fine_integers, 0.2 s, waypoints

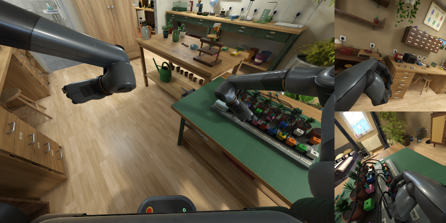R 518 -471 68, 28 -79 -55, -96 -17 -24, 0, tips 14 35 106, 25 55 109, 6 45 63, -14 43 56. L 484 326 264, 57 61 -55, 66 -74 -13, 0, tips 13 -44 105, 24 -49 106, 6 -44 69, -13 -41 62. Base. Head -1 47. Camera 128 -1 527, 68 -2 -74, -3 -100 0
51839,-47139,6763,17736,-16824,11687,0,1408,3547,10624,2466,5514,10932,560,4534,6302,-1357,4291,5620,48409,32638,26386,-23017,-7896,-11553,0,1346,-4413,10451,2421,-4943,10607,560,-4443,6923,-1329,-4116,6175,0,0,0,-259,8275

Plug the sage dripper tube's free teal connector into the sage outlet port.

51648,-47128,6039,17809,-16809,11578,53,2246,6171,8962,2280,3155,8818,560,4535,6291,-1344,4357,5576,48510,32523,26404,-23011,-7886,-11544,0,2019,-6471,8919,2346,-3073,8926,560,-4443,6623,-1329,-4116,5875,-9,0,-3,-259,8275
